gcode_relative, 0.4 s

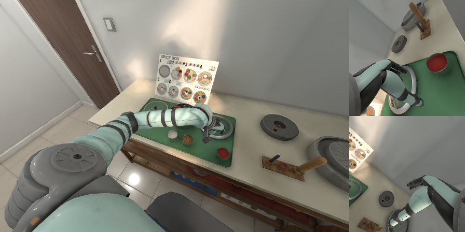R 522 -139 537, 0 0 -100, 100 0 0, 81, tips 13 -10 103, 18 89 104, 3 90 105. L 473 69 83, 5 6 -100, -75 67 0, 50, tips 12 4 105, 13 -82 105, 5 -37 63. Base. Head 32 42. Camera 119 45 569, 56 39 -73, 52 -85 -6

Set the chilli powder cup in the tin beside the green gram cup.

T1 G91 G1 X-0.1 Y-0.7 Z-0.1
T2 G91 G1 X-37.9 Y-58.5 Z-14.8 A-2.6 B2.5 C10.2 S50.3
